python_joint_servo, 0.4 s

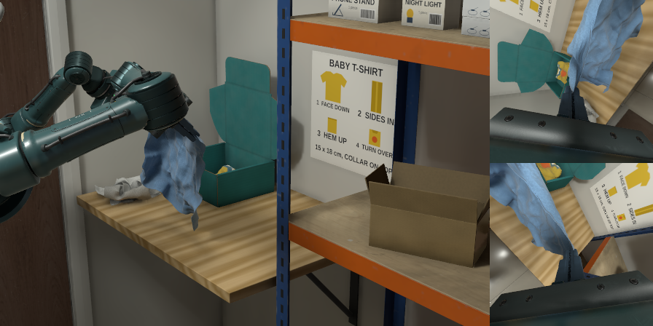R joints 112 25 -101 102 -117 74 -170, 570 -57 300, 72 2 -69, 67 -29 69, 2. L joints 62 29 -40 112 31 -103 -38, 566 167 299, 75 2 -67, -66 -11 -74, 2. Torso joints 387. Base. Camera -292 -1390 754, 57 76 -31, 80 -61 -1
right.servo_j([1.956, 0.441, -1.771, 1.783, -2.037, 1.283, -2.968])
right.gripper.move(0.002)
left.servo_j([1.083, 0.507, -0.692, 1.956, 0.541, -1.796, -0.662])
left.gripper.move(0.002)
torso.move(0.387)
base.move(0.000, 0.000, 0.000)

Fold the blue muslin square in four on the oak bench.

right.servo_j([1.970, 0.436, -1.747, 1.743, -2.010, 1.283, -2.975])
right.gripper.move(0.000)
left.servo_j([1.005, 0.532, -0.665, 2.078, 0.468, -1.790, -0.531])
left.gripper.move(0.044)
